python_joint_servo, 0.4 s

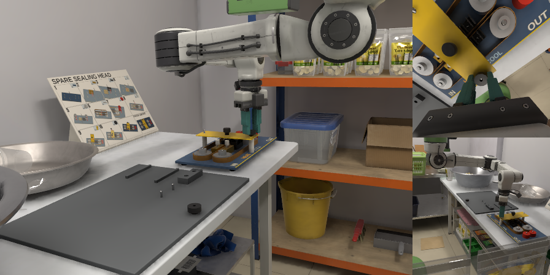R joints -4 87 95 99 -86 -85 116, 646 -334 89, 0 0 -100, -51 -86 0, 29. Torso joints 316. Base. Camera 206 779 348, 46 -86 -23, -88 -47 -4
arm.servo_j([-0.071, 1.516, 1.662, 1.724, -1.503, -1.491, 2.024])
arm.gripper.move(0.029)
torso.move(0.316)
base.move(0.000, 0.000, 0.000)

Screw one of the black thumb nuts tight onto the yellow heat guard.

arm.servo_j([-0.070, 1.521, 1.673, 1.721, -1.506, -1.481, 2.712])
arm.gripper.move(0.044)
torso.move(0.317)
